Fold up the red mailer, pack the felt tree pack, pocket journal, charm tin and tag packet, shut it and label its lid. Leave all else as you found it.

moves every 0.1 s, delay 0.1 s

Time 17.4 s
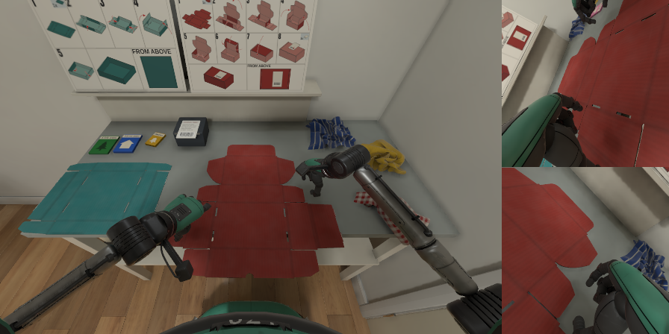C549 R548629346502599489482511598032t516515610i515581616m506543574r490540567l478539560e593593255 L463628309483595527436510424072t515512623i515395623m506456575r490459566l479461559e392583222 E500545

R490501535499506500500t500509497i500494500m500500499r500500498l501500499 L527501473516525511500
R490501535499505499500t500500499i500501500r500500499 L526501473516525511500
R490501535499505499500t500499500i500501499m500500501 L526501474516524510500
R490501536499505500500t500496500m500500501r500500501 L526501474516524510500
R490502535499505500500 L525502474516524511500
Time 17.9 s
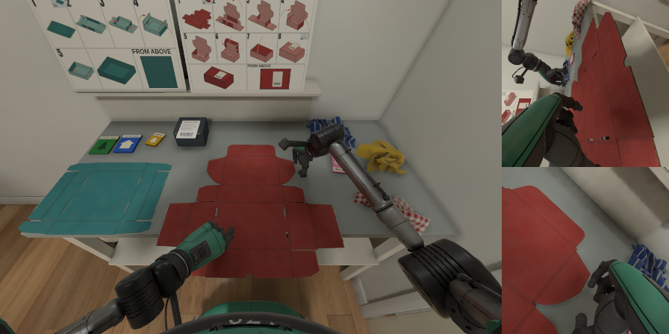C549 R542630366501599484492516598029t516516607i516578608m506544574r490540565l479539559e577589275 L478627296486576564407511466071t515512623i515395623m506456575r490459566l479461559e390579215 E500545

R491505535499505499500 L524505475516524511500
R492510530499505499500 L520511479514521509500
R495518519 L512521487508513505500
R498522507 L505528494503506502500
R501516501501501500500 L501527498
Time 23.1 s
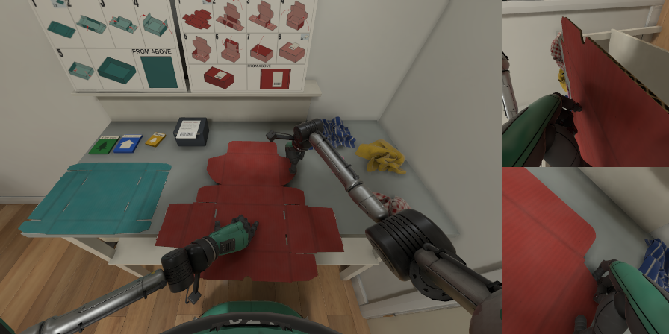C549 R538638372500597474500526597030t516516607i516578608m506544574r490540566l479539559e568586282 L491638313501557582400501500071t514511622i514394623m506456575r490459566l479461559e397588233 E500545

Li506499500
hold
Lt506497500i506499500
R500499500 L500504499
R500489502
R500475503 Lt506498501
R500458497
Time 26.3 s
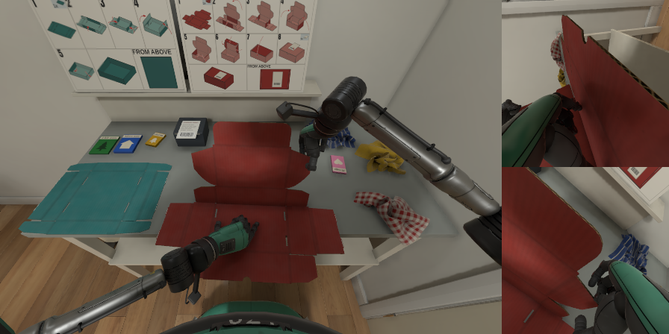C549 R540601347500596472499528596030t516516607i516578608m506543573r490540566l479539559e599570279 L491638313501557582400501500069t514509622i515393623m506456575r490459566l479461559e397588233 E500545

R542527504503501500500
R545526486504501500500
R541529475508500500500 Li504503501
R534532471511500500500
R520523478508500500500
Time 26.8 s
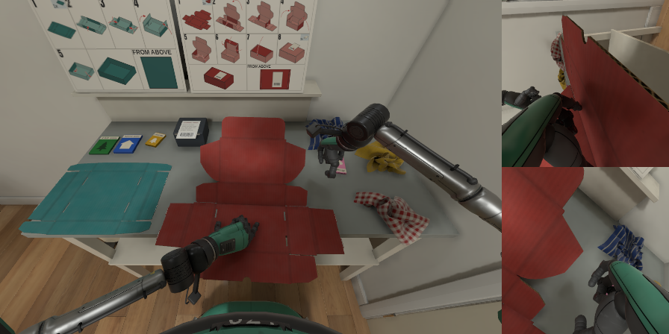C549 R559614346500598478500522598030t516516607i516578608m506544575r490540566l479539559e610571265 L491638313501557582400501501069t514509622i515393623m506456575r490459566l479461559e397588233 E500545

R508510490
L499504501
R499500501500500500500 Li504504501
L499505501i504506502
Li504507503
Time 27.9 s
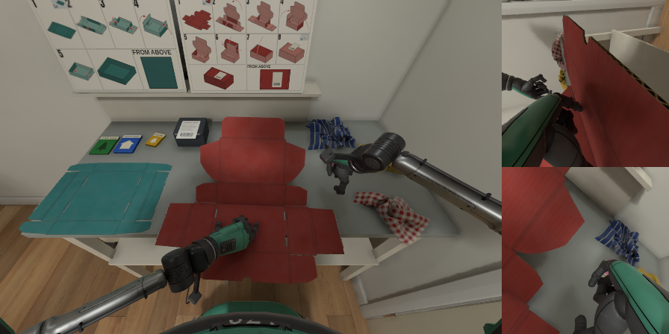C549 R564620340500599486500514599030t516516607i516578608m506544575r490540566l479539559e616568256 L492638313502557582400501501068t515510622i515397624m506456575r490459566l479461559e397588233 E500545

L497505501
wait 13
Li505510502
hold
hold
L497505502 B499500500
L497505504 B497500500
L497506507 B494500500
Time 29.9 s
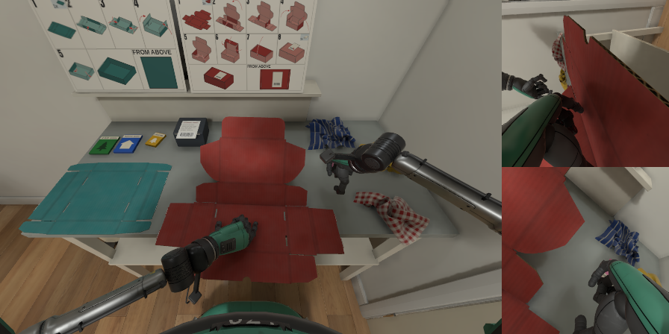C549 R564620340500599486500514599030t516516607i516578608m506544575r490540566l479539559e616568255 L492637313502557582400502501067t515510622i516399625m506456575r490459566l479461559e397588233 E500545

L497506509 B492500500
L497506511 B490500501
L497506513 B488499501
L497505515 B486499501
L497505516 B485500500
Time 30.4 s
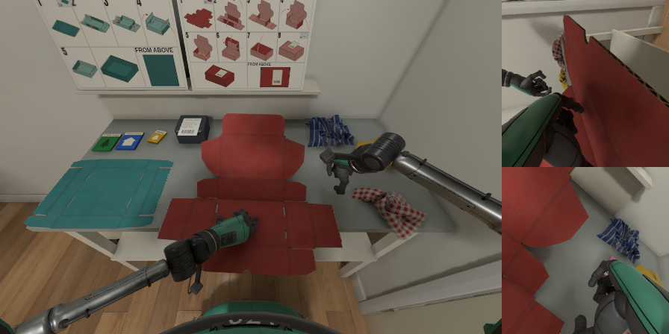C549 R564620340500599486500514599030t516516607i516578608m506544575r490540566l479539559e617568255 L492637319502557582400502501067t515510622i516400625m506456575r490459566l479461559e397588238 E500545

L497505517 B484500500
L496506517 B484500501
L496506517 B484499501
L496505516 B484500501
L496505515 B485500501
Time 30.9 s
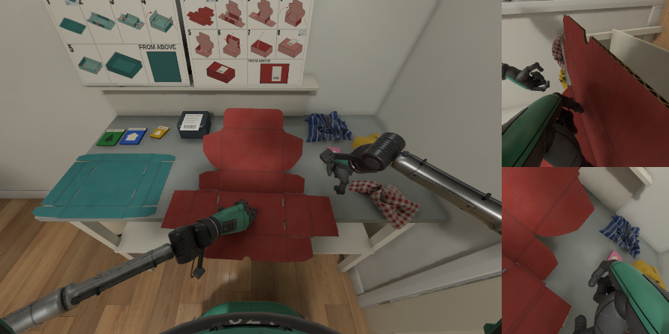C549 R564620340500599486500514599030t516516607i516578608m506544575r490540566l479539559e616568256 L492637327501557582400501501066t515509623i516400625m506456575r490459566l479461559e398588244 E500545

L497505513 B487500501
L497505511i504509503 B489499500
L497505510 B491500500
L497506507 B493500500
L497506505
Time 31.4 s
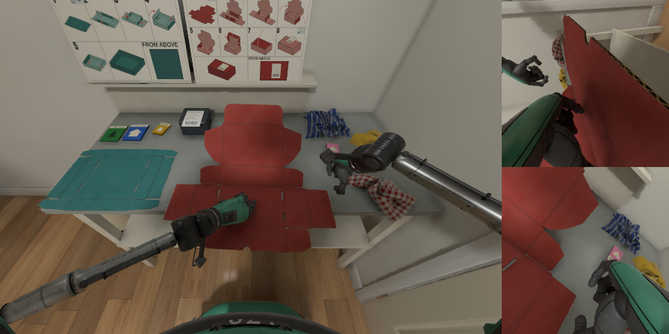C548 R564620341500599486500514599030t516516607i516578608m506544575r490540566l479539559e616568256 L491637333501557582400501501065t516508623i516401626m506456575r490459566l479461559e399587249 E500545

Li504507501 B498500500
Li504506501
Li504505501
hold
hold
Li503507502
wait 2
Li504507502
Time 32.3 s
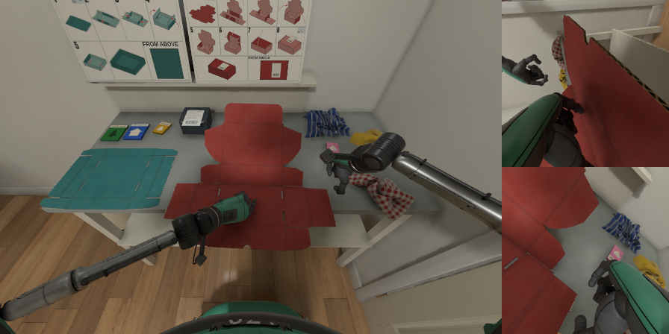C549 R564620340500599486500514599030t516516607i516578608m506544575r490540566l479539559e616568256 L492637333501557582400501501065t515508623i515401626m506456575r490459566l479461559e399587249 E500545

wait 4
R498501498501499500500 L497503501497500501500
R487506484509493502500 L495495504488501502500
R475511468517487504500 L493487507478503503500i504506501
R468513457520483505500 L492487508473502503500t500501501i502504501
R466513455521482506500 L494491508471500502500t497502501i498494499
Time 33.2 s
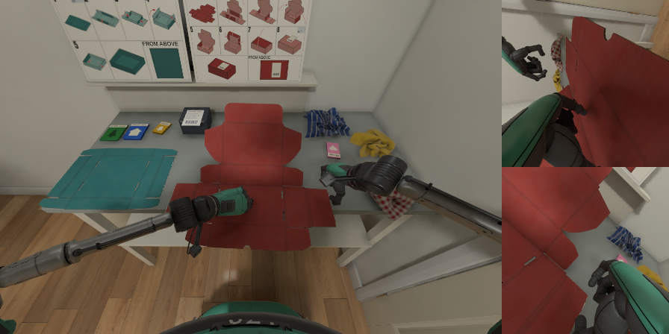C549 R556623330497600505484494599030t516516607i516578608m506544575r490540566l479539559e622564244 L490635334502575566400499504062t518509623i519407627m506456575r490459566l479461559e395575263 E500545

R466514455521482506500 L495496508471500502500t497503500i497489497
R465515456521483506500 L496496509471500501500i497490497
R461515457518485505500 L497497509471499501500i498494498
R457514460514488504500 L497498508471499501500
R455512466508493503500 L498503507473500500500
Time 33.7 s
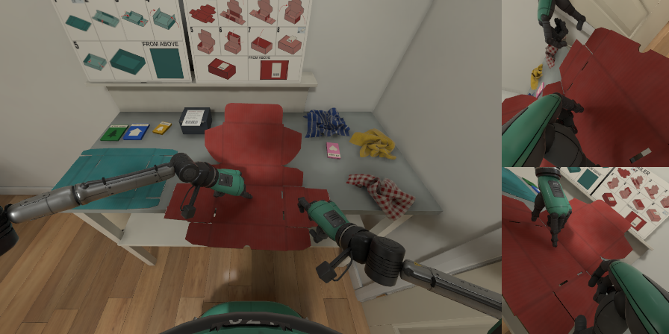C549 R535630309483592535460461583030t516516607i516578608m506544575r490540566l479539559e621568228 L487635336499598521400498504071t515512623i515396624m506456575r490459566l479461559e401565279 E500545

R455511473504497502500e476536483 L499507505477500500500
R458513480 L500506502486500500500
R463517486
R471521492
R479523498500499500500
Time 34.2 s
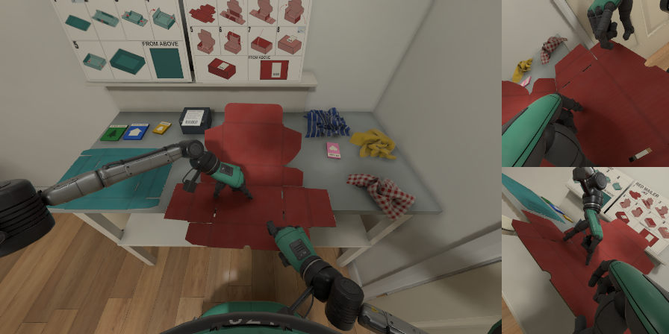C549 R516638299480591538458458581030t516516607i516578608m506544575r490540566l479539559e608585221 L487637337499600499400499504072t515512623i515394624m506456575r490459566l479461559e407567283 E500545

R490516501 L500501500
R497506501
hold
hold
hold
L500502500
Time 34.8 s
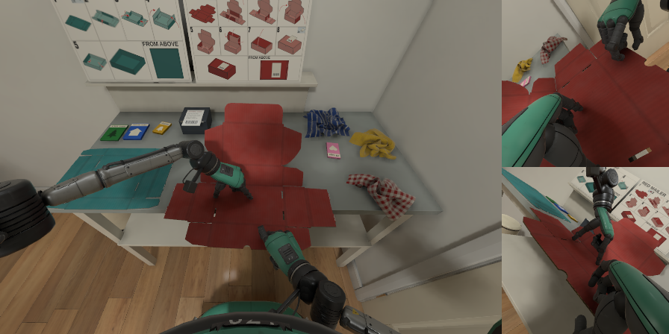C549 R513643300480591537458458580030t516516607i516578608m506544575r490540566l479539559e604588221 L487637337499600499400499504072t515512623i515394624m506456575r490459566l479461559e407567283 E500545

L500505500
L500507500
L500508499
L499508499
hold
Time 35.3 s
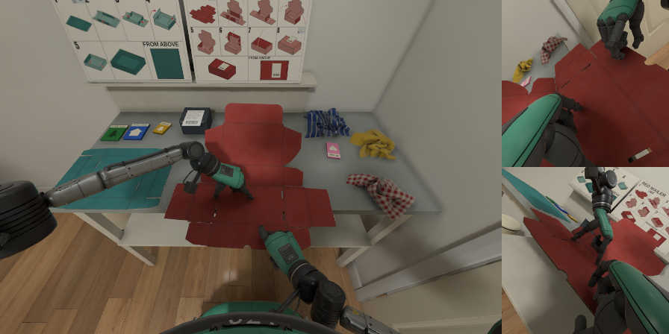C548 R513643300480591538458458580030t516516607i516578608m506544575r490540566l479539559e604588221 L487638337500600500400500504073t515513623i515394624m506456575r490459566l479461559e408568284 E500545

L499508500
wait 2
L499510499t500498500
L499511499
L499512499
L499513499t500497501i501501500
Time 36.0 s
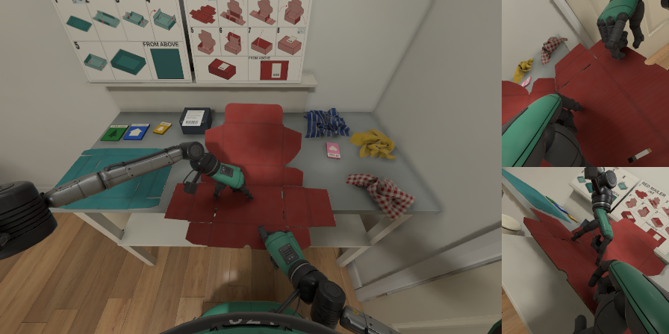C548 R513643300480591538458458580030t516516607i516578608m506544575r490540566l479539559e604588221 L487638338500600500400500504074t515514622i515394624m506456575r490459566l479461559e408568284 E500545

Lt500496501
Lt500495501
Lt501494502
Lt500493501
Lt500494501i500503501
L499514499
hold
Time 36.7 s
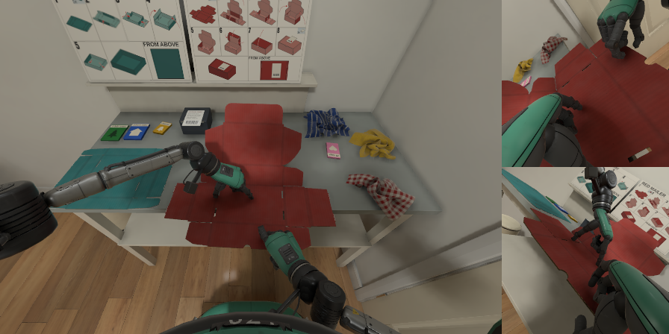C548 R513643300480591538458457580030t516516607i516578608m506544575r490540566l479539559e604588221 L487638338500600500400500504074t516513622i516393623m506456575r490459566l479461559e408568284 E500545

R500500507 Li500504501
R498499521 Li500505501
R497493528 Lt499494501i500507502
R498479522 Li500509503
R501469513 Li500511504
R501466515 Li500513504
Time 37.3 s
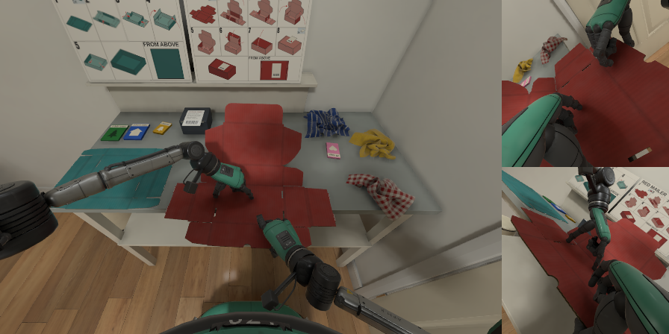C548 R512637308480591537458458580031t516514608i516578608m506544575r490540566l479539559e605589229 L487638338500600500400500504074t516514622i515393623m506456575r490459566l479461559e408568284 E500545

R501469522e507494524 Li501515504
R501475530t499502499 Li501515504
R502483535
R502491538t499503498 L498514499499500502500
R502499537t498503498
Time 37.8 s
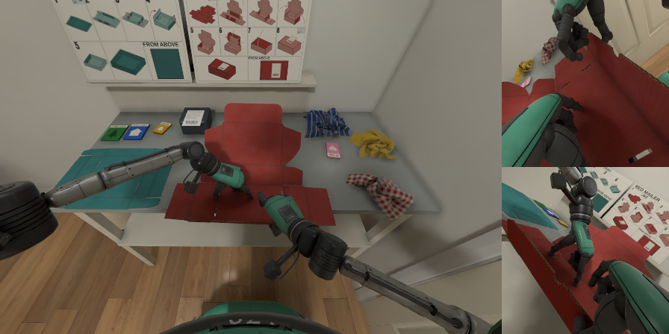C548 R513625320480591537458458580032t517514608i516578608m506544575r490540566l479539559e606587241 L487638338501600500400501504073t515514622i514395624m506456575r490459566l479461559e408568284 E500545

R501505532 Lt498493502i502514504
R501508524t498503499
R501506514t498502499 Li503514504
Lt498493501i503513503
hold
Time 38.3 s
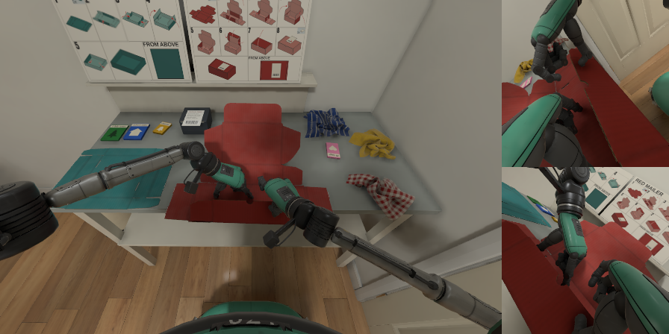C548 R513627331480591537458458580029t516517607i516578608m506544575r490540566l479539559e603588246 L488638338501600500400501504073t515514622i514396624m506456575r490459566l479461559e408568284 E500545

Rt498500500
Lt498493502
Rt498499500 Li503514504
hold
Rt498499500
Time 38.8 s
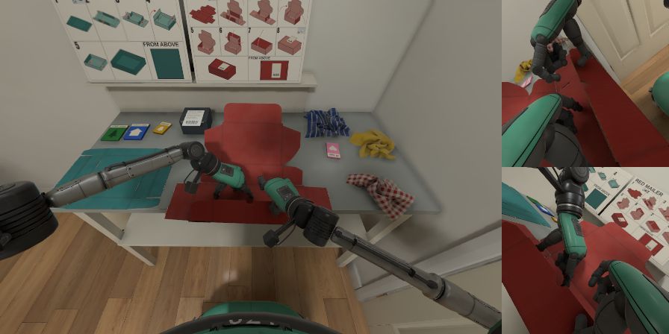C548 R513626331480590538458457580029t515516607i516578608m506544575r490540566l479539559e603588246 L488638338501600500400501503073t515514622i515396624m506456575r490459566l479461559e408568284 E500545

Lt497493501
Rt499499500
Rt499499500
L497514498
hold
hold
Rt500499500
hold
hold
Rt500499500
hold
hold
Rt500499500 Li504514503
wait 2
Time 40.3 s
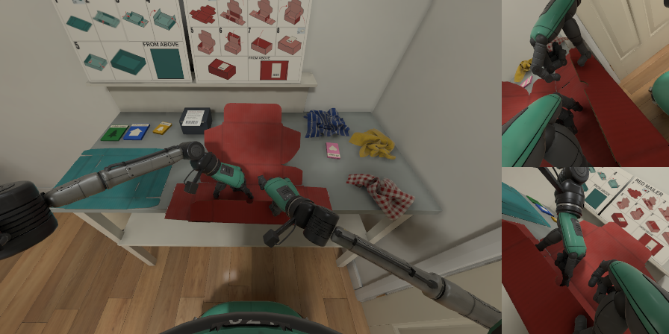C548 R513626332480590538458457580030t516515607i516578608m506544575r490540566l479539559e603588246 L487638338500600500400500503073t515514622i515395624m506456575r490459566l479461559e408568284 E500545

Lt496493502i503514504
hold
hold
Lt496493501
hold
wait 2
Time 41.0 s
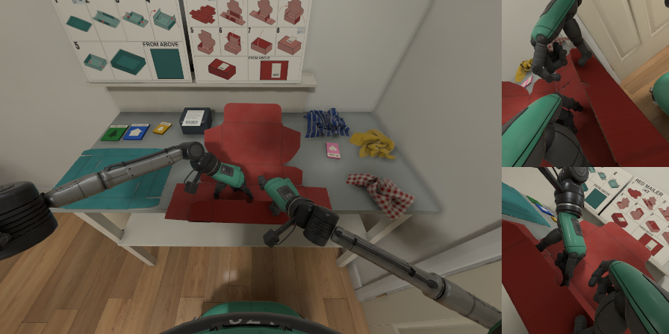C548 R513626332480590538458457580030t516515607i516578608m506544575r490540566l479539559e603588246 L488638338501600500400501503073t515514622i515395624m506456575r490459566l479461559e408568284 E500545

hold
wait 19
R499497486t499498502i499502502
R499493469t498491510i499507510
R499497461t497486516i499509517e509496475
R501503463500501500500t493484514i500514514e508496475
